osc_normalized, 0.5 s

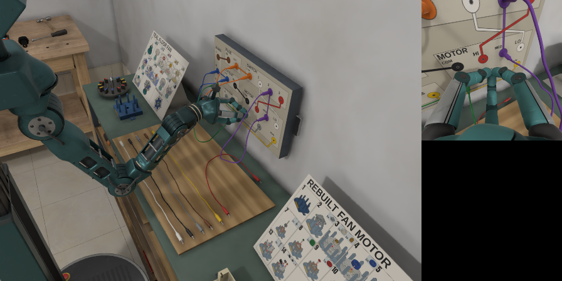R 675 -70 1117, 91 -35 -22, -42 -71 -56, 0, tips 0 -10 152, 8 4 154, -5 3 152. Base. Camera 121 -834 1766, 38 67 -63, 88 -48 2

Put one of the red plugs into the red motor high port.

[-0.266, -0.121, 0.325, 0.022, 0.138, 0.010, 1.00, 0.000, 0.000, 0.000, 0.006, 0.006, 0.000, -0.001, 0.007, -0.002, 0.000, 0.000, 0.000]
